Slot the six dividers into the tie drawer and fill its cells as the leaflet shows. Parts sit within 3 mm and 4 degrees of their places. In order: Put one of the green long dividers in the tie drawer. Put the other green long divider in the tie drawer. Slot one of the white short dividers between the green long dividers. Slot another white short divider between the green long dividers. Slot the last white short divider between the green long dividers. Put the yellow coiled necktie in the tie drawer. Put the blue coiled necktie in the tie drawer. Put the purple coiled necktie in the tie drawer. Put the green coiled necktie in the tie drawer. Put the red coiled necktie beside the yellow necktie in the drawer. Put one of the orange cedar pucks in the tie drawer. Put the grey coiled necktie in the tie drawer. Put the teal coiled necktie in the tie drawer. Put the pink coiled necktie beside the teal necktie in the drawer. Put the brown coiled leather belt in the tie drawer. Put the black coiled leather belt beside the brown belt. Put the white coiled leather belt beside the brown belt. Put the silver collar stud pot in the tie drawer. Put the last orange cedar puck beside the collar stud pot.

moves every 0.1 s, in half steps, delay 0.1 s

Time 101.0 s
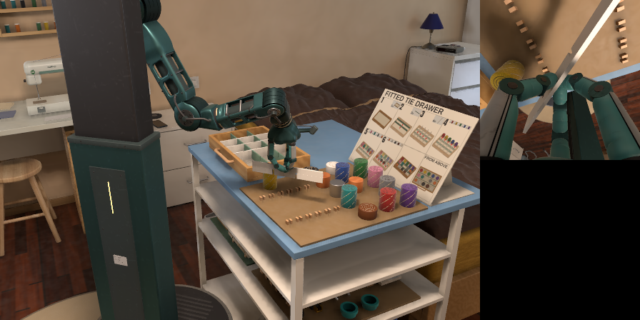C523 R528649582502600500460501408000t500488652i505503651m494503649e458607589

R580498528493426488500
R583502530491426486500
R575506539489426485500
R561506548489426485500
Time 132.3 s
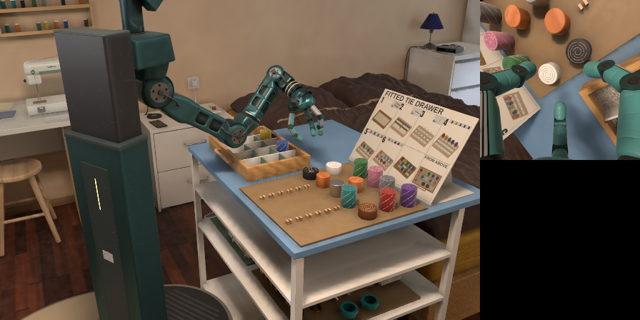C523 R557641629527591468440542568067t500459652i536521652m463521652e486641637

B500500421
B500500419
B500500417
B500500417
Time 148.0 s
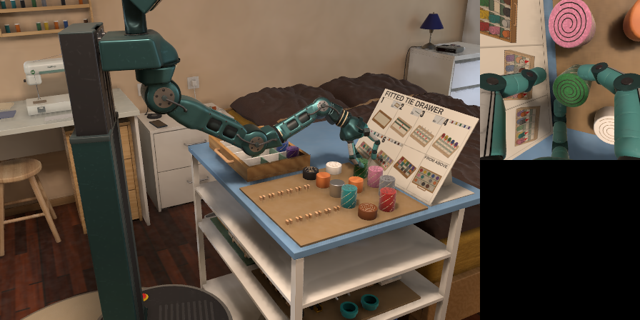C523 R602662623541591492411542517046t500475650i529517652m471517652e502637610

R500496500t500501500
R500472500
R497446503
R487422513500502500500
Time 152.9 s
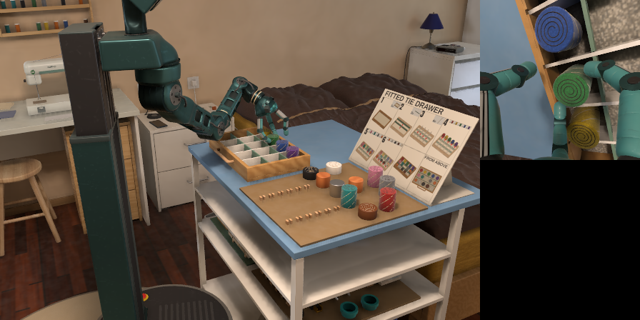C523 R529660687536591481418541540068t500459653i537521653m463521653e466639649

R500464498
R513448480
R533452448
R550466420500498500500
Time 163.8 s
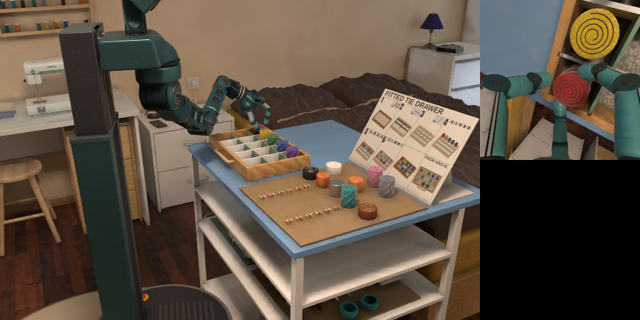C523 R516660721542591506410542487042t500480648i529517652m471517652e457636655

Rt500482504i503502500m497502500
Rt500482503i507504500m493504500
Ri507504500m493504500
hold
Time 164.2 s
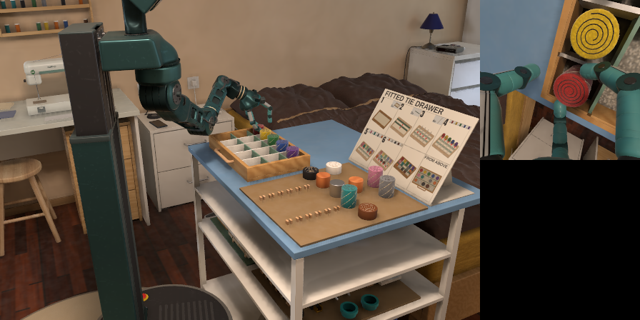C523 R516660721542591506410542487061t500461652i533519652m466519652e457636655

Ri502501500m498501500
hold
R500488498
R500464498m501500500
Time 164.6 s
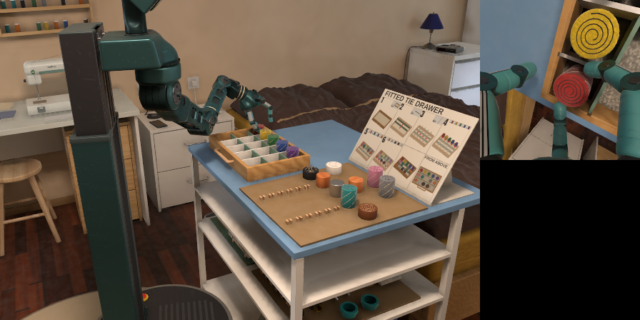C523 R516659721542591506410542487068t500459652i536521652m463521652e457636655

R513450480500502500500
R534454446500506500500
R551470416500508500500
R561486400500510500500
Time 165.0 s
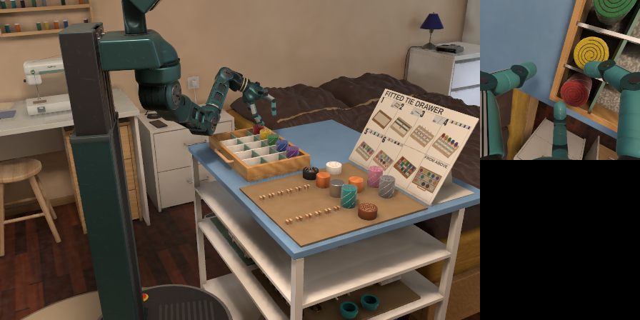C523 R522650711542591505410542490067t500459652i536521652m464521652e461638652

R563498394498510501500
R563502392498510501500
R563502394498512500500
R565502392500512500500
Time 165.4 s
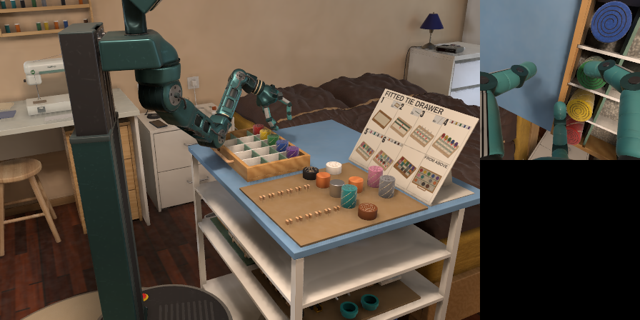C523 R534649691542591502409542495067t500459652i536521652m464521652e467644644

R565502392500510500500
R563502392498510500500
R563502394498512500500
R565502394500512500500
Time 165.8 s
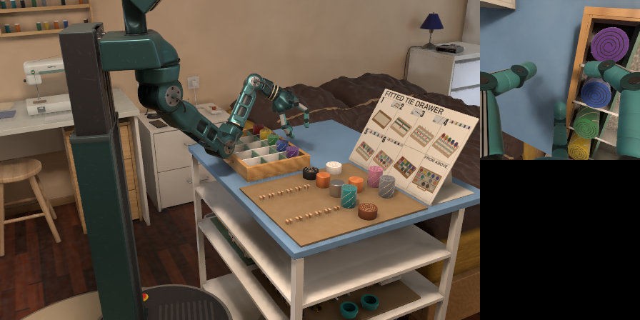C523 R548649667542591499409542503067t500459652i536521652m464521652e475649633

R565502392500510500500
R563502392500510500500
R563502394499512498500
R563502394499512498500
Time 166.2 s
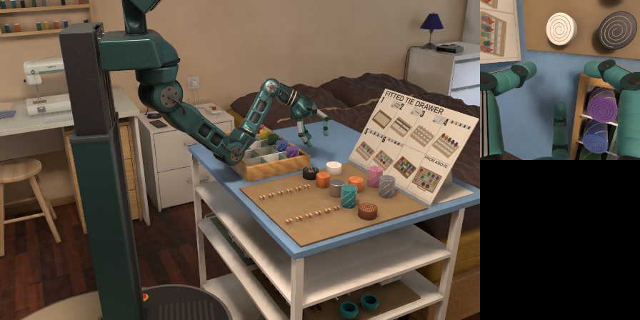C523 R562649644541591496410542510067t500459652i536521652m464521652e483651622

R565502392500510500500
R565502392500510500500
R563504392500510500500
R563508394500512498500
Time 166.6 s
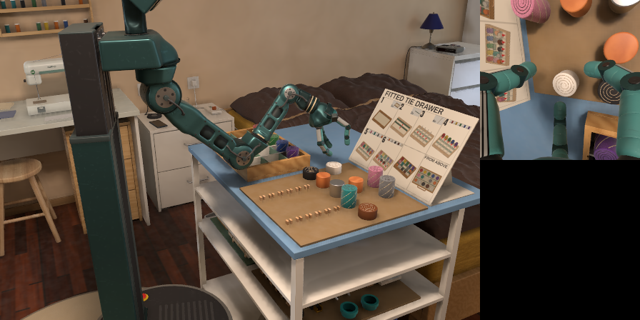C523 R577649621541591492411542517067t500459652i536521652m464521652e491650611

R559516399500510498500
R553528410498508500500
R541538432498508500500
R524544459
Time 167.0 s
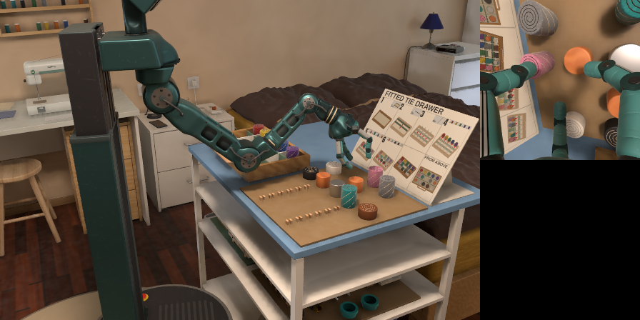C523 R589653600540591489412541523067t500459652i536521652m464521652e497647600

R511536480500502498500
R503520495
hold
hold
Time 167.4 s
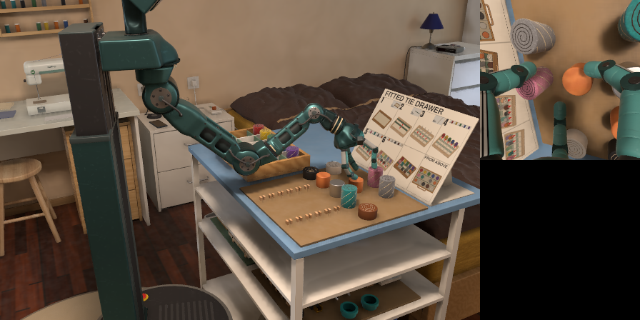C523 R591659596540591489413542525067t500459652i536521652m464521652e496649597

hold
hold
R500512498
R499522496
R499528496
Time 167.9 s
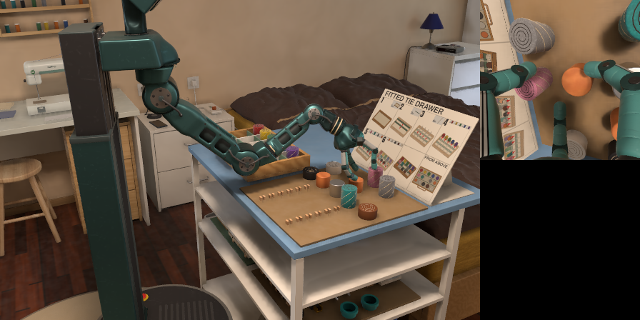C523 R591661596540591488413542525067t500459652i536521652m464521652e496650597

R500528498
R500522500
R500514500
R500508500
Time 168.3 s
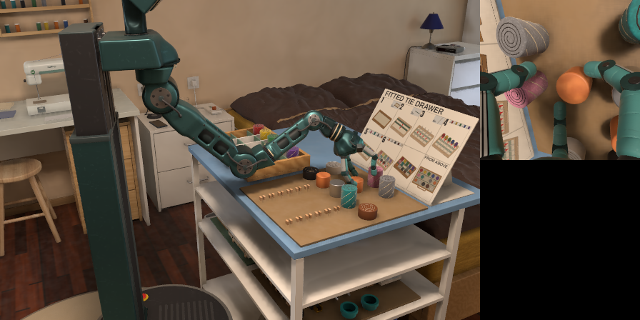C523 R591665595540591489413542525067t500459652i536521652m464521652e494651597

hold
hold
R500504502500502498500t500505500i495497500m504497500
R500506502t500511500i491495500m509495500
R500504500t500508500i493496500m507496500
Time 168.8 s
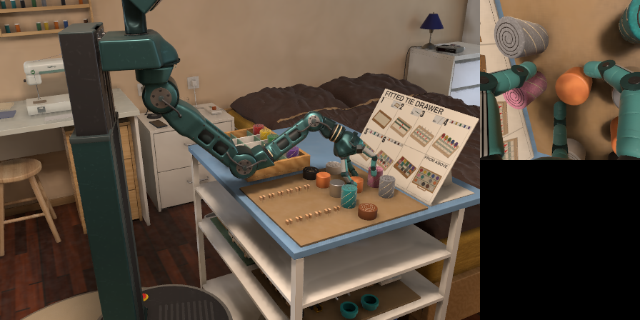C523 R591666595541591488413542525065t500460652i536521652m465520652e494651597

Rt500504499i495497499m506497499
Rt500506497i489494496m511494496
Rt500511496i483490493m517490493
Rt500510497i482490493m518490493
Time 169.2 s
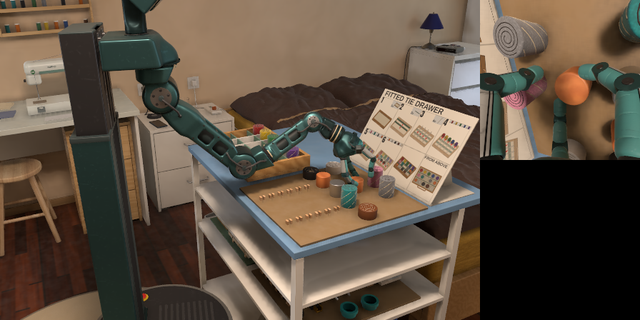C523 R591666595541590488413543526050t500469651i530517652m471517652e494652597

R500494500
R498472501
R492444506
R476424521
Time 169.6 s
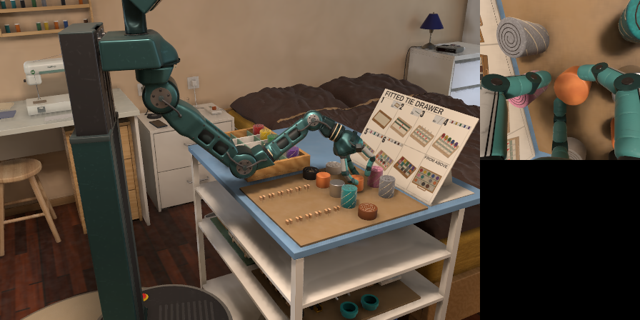C523 R591663596541590488413543526042t500479648i529517651m472516651e494651597

R454418536500502500500
R428436559498504501500
R408462574500504502500
R398486582500504502500
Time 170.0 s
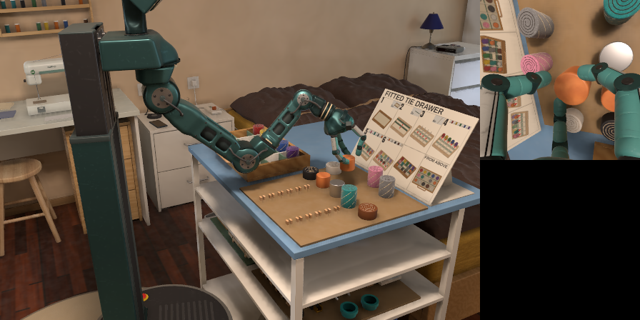C523 R582647603541590487414543527042t500479648i529517651m472516651e495649602

R396498582500504502500
R395504584500504502500
R395504584500506502500
R395506584
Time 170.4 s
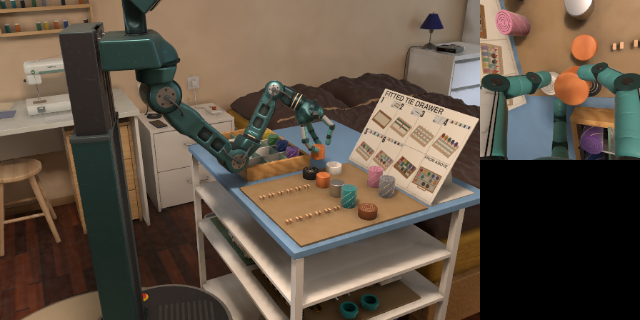C523 R559645620541590486415543529042t500479648i529517651m472516651e485654614

R396508582500504502500
R401514577500504502500
R413522570500504502500
R436532552500504502500
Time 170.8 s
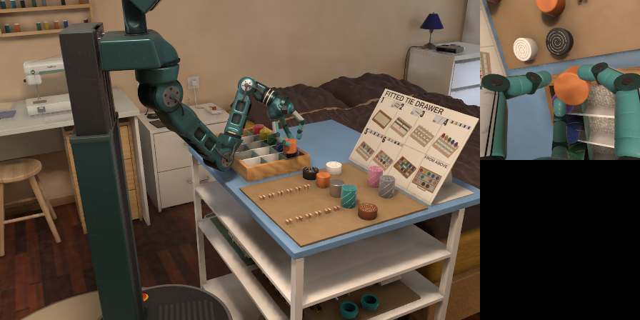C523 R538646637541590485416544531042t500479648i529517651m472516651e472657624

R459536531
R480526514
hold
hold
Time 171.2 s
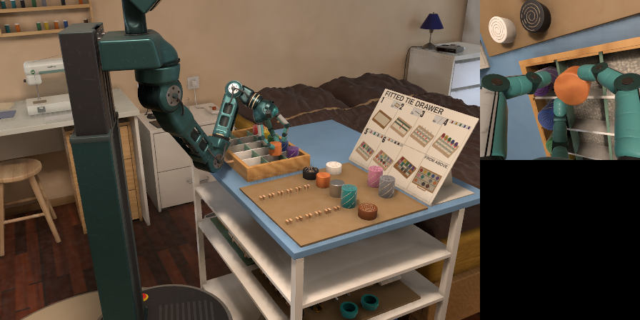C523 R527652645540590484416543533042t500479648i529517651m472516651e464660626

hold
R501514502501500502500
R501528502503500503500
R502542500
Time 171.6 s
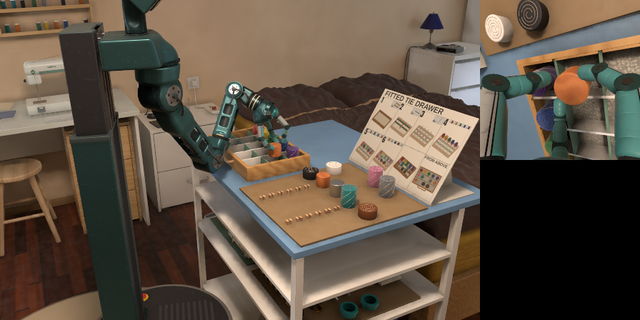C523 R528653645539591485416542533042t500479648i529517651m472516651e465660626

R500548498
R500544500
R500534500
R500524500
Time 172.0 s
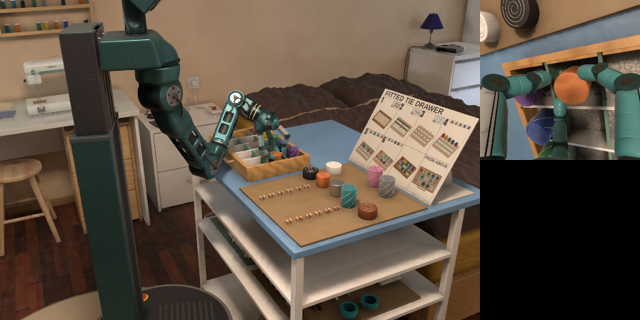C523 R528663645539591485415541533042t500479648i529517651m472516651e461664621

R500514500
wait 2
R500502500
hold
Rm516491494
Rt500495501i489493496m511494496
Rt500487504i499499500m501499500
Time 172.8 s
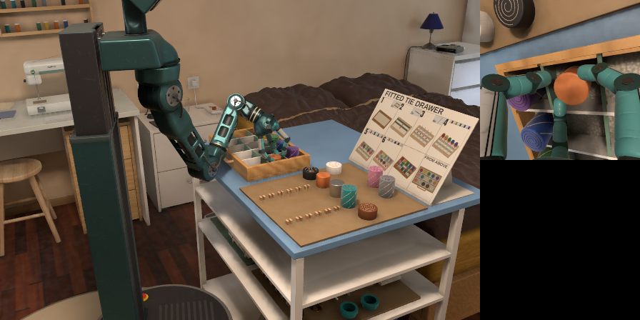C523 R528665645539591486415541533042t500479648i529517651m472516651e460664620

Rt500482504i505503501m494504501
Rt500486503i507504501m493504501
Rt500492501i507504501m493504501
Ri503502500m496502500
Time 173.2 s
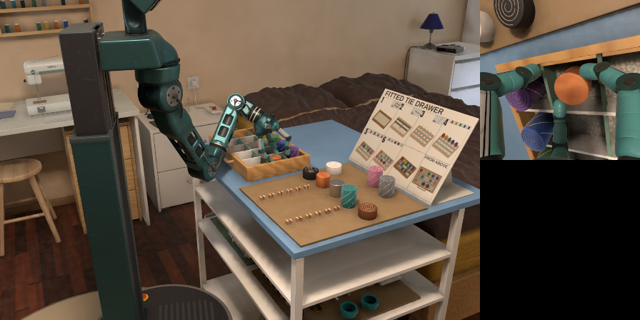C523 R528665645539591486415541534059t500462652i533519652m468519652e460664620

Rm496502500
R500500502i502501500m496502500
R500478500
R507452498m496502501
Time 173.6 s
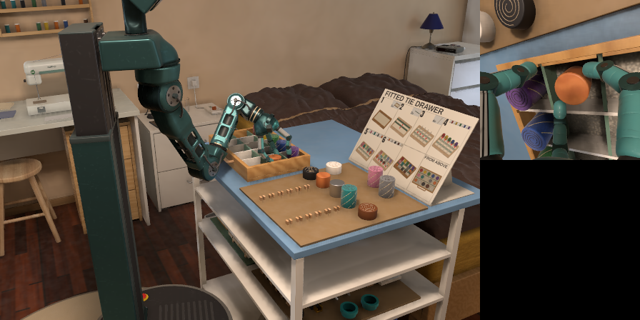C523 R528662645539591486415541533066t500459652i536521652m464521652e461664621

R527436482500502500500m499500500
R552434463500506498500i499500500m501499500
R577452445499508498500
R594476434497508497500
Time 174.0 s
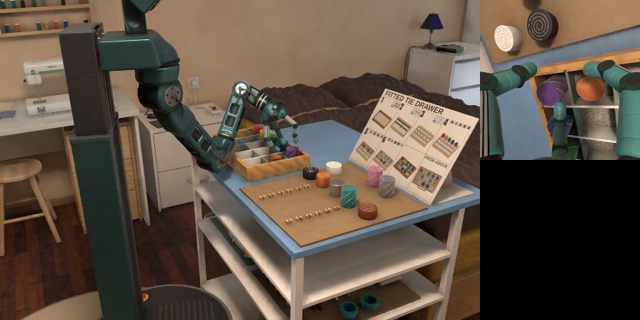C523 R538649638539591484417542536067t500459652i536521652m464521652e472657624

R602492428497508495500
R602498428499508494500
R600502427499508494500
R602504428497508495500
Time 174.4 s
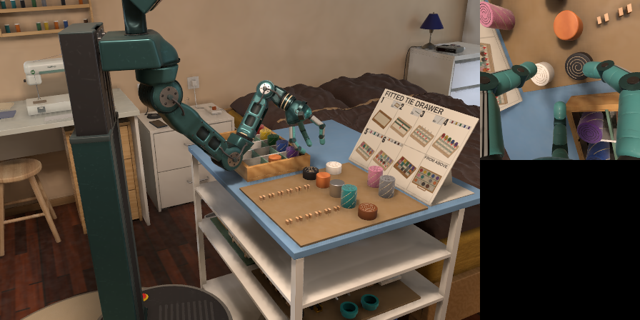C523 R557648625540590481420544540066t500459652i535520652m464521652e481654619

R602504428497508495500
R602502428498508493500
R602502428498510493500
R601502430498510493500
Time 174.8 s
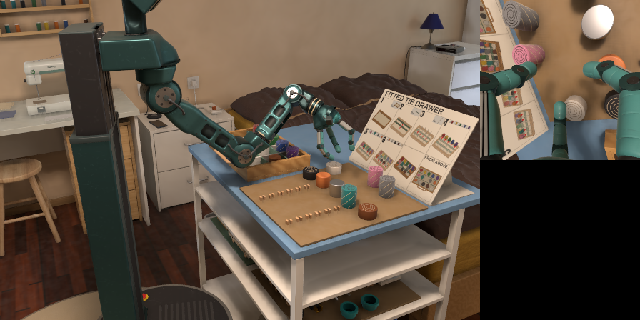C523 R579648609541588476424547544066t500459652i535520652m464521652e492648611

R603504430498508493500
R601506430498508493500
R594512434497508495500
R584518442499506496500
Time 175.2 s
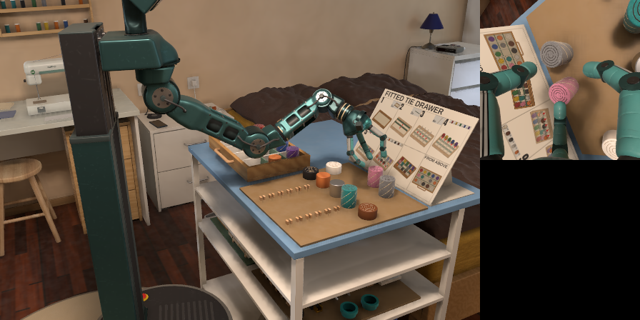C523 R601649593541586471429550549066t500459652i535520652m464521652e504637605

R562524457499504496500
R539528474499502496500
R521522491
hold
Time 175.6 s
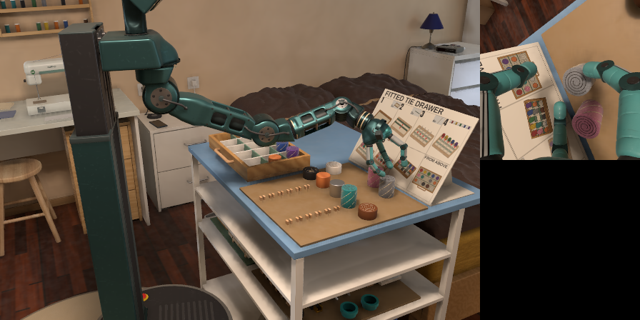C523 R613653585542585469431552550066t500459652i535520652m464521652e512626600

hold
hold
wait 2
R500504502
hold
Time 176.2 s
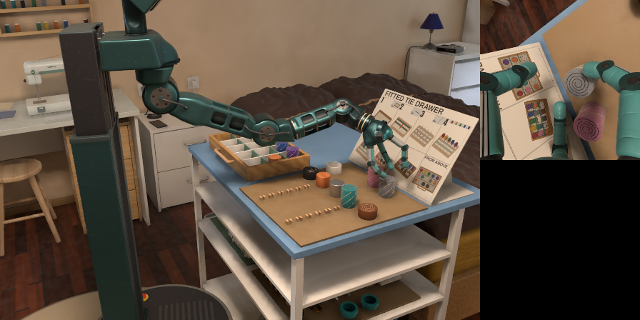C523 R613654585543585469431552550066t500459652i535520652m464521652e512625600

hold
hold
R500514498t500499500i501500500
R499526498
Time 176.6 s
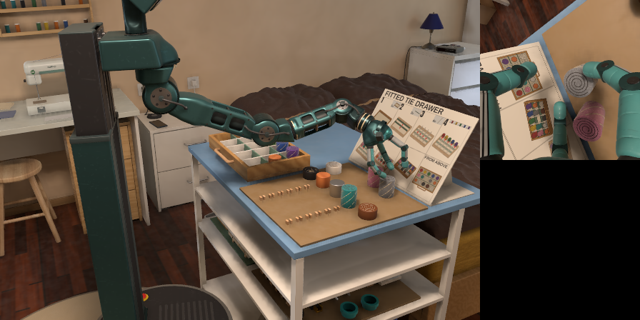C523 R613654585543585469431552550066t500459652i535520652m464521652e512625600

R499532498498500500500
R500530498
R500522500
R500514500
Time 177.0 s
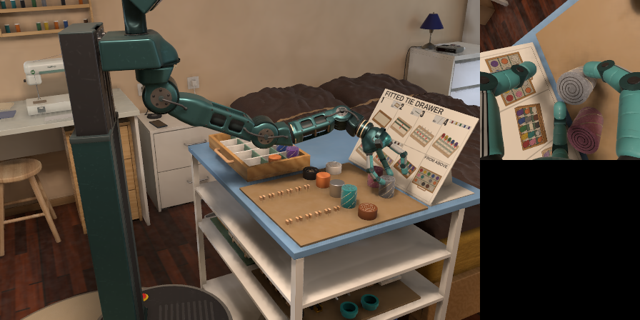C523 R613660584543585469431553550067t500458652i536521652m464521652e511627600

R500508500
hold
hold
R502506500500502500500t500503500i498499500m502499500
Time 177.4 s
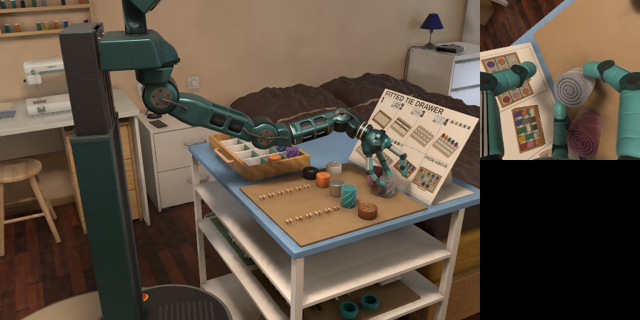C523 R613661584543585469431553550067t500458652i536521652m464521652e511628600

R504506501t500508500i493496500m507496500
Rt500503500i499499500m501499500
Rt500505499i493496499m507496499
Rt500502500i498499500m502499500
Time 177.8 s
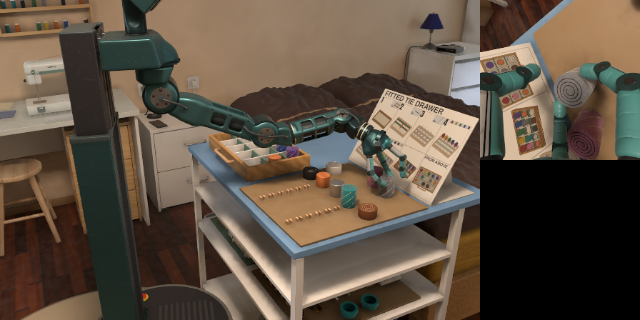C523 R613661585542585468432553550055t500465652i531518652m469518652e511626600

Rt500504500i496498500m504498500
Rt500504500i501501500m499500500
R500496500t500501500i498499500m502499500
R500474502t500505498i491495497m510494497
R497448503t500510496i483490494m517490494
R487424513500498500500t500512495i480489492m519489492
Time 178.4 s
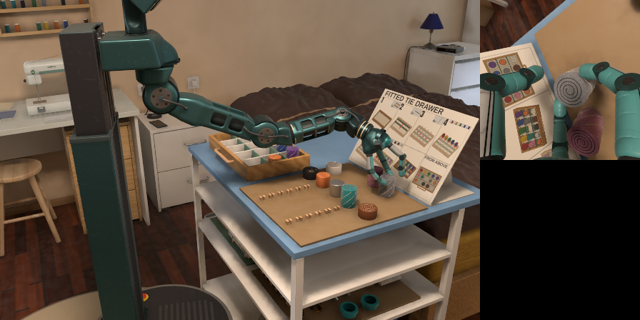C523 R613657585543585468432553550050t500471651i530517652m470517652e512626600

R472412524t500508498
R448422543500496500500t500503499
R429440563500494500500
R414470574500494502500
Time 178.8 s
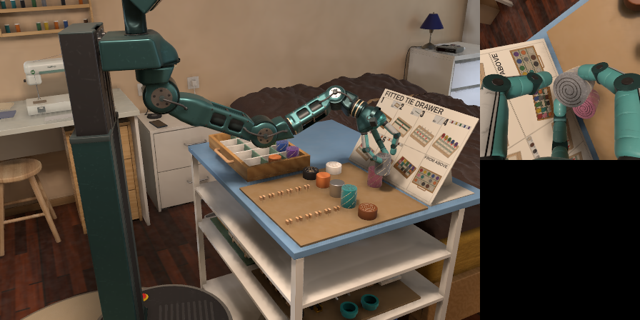C523 R605640592544584470431554549042t500480648i530517652m471517652e508631605

R407488578500494502500
R405500580500492502500
R405504580500492502500
R405506580500494502500
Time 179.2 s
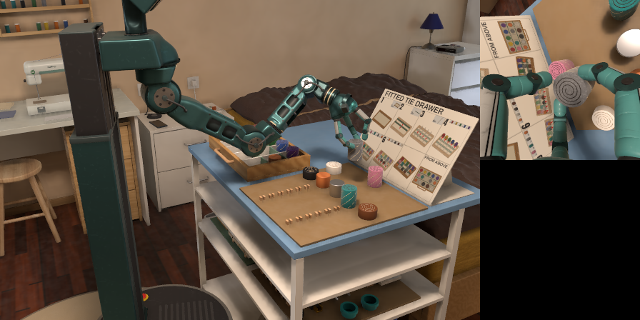C523 R587636606546584472428554545042t500480647i530517652m471517652e500640612

R406504582500494502500
R406504582500494502500
R405504580501494502500
R405504580500492502500
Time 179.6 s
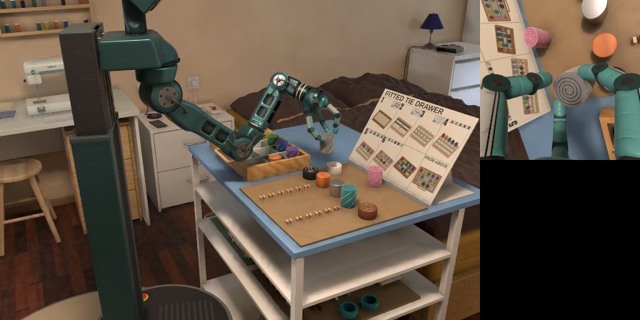C523 R567637624547584474426554541042t500480647i530517652m471517652e489647621

R405504580500492500500
R404504582500494500500
R406506582500494502500
R407508580500494502500
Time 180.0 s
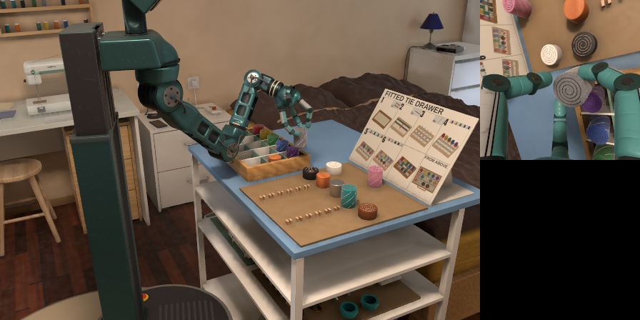C523 R546637641549584477424554536042t500480647i530517652m471517652e477651630

R409514579500494502500
R417526572500494502500
R428536561500494502500
R451544540
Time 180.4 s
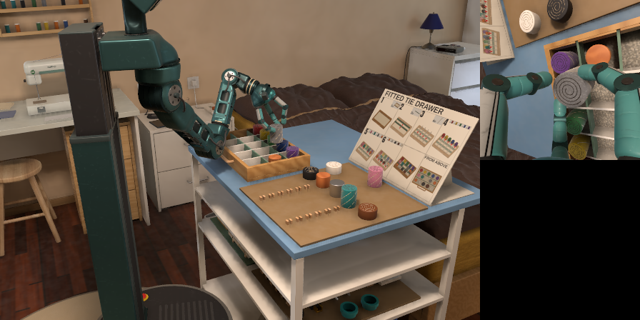C523 R525641659549585480422553532042t500480647i530517652m471517652e461653638

R476544521502498500500
R492530508
hold
hold
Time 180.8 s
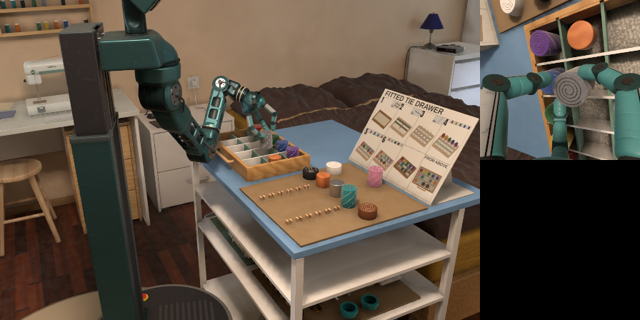C523 R520647663550585481421553531042t500480647i530517652m471517652e458655637

hold
hold
R500502498
hold
hold
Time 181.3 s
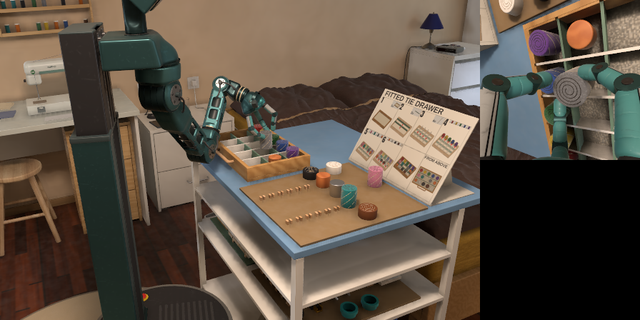C523 R520647663550585481421553531042t500480647i530517652m471517652e458655637

R500500500
hold
hold
R500516500
R498530500500500502500
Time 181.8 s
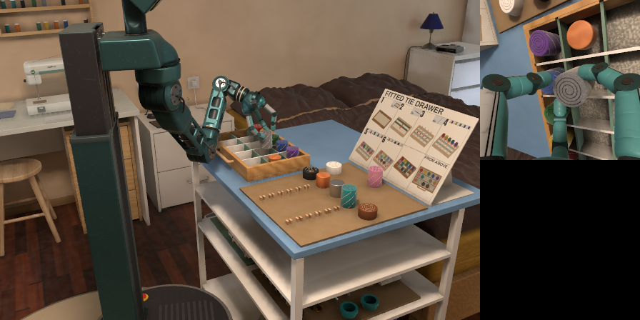C523 R520647663550585481421553531042t500480647i530517652m471517652e458656636

R498542500
R500548500
R500544500
R500534500
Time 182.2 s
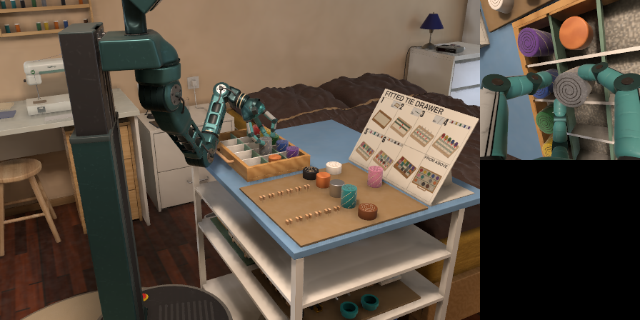C523 R520655663549585481421552531042t500480647i530517652m471517652e456658633

R500522500
R500514500
R500508500
hold
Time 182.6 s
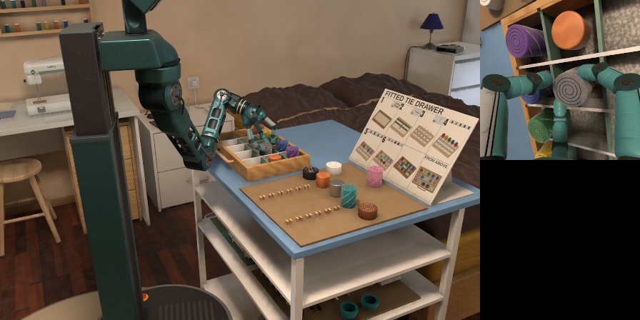C523 R520660663549585481421552531042t500480647i529517652m471517652e455660631

hold
Rt500498501i484491494m516491494
Rt500490503i493496498m507496498
Rt500482504i503502500m497502500
Rt500481504i506504501m493504501
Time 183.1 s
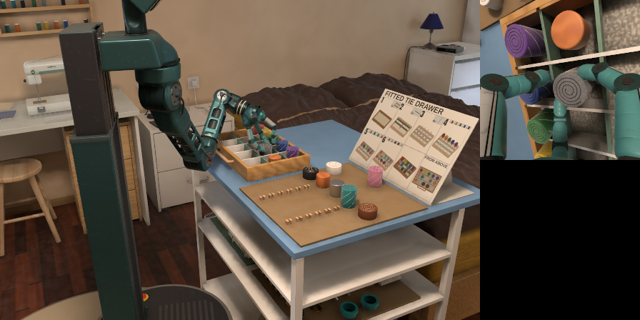C523 R520660663549585481421552531050t500470650i530518652m470517652e455660631

Rt500488502i507504500m493504500
Ri505503500
Ri502501500m498501500
hold
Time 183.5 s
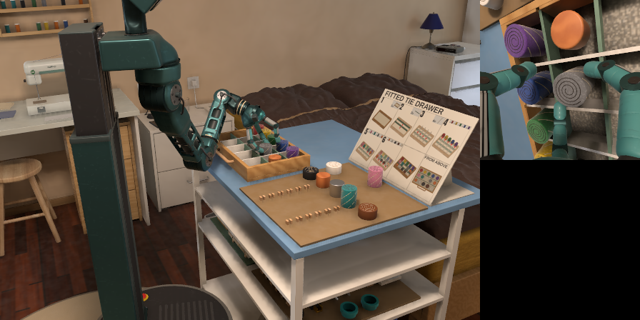C523 R520660663549585481421552531068t500459652i537521652m463521652e455660631

R500488498
R502462499
R515448479500504500500
R536452443500510502500
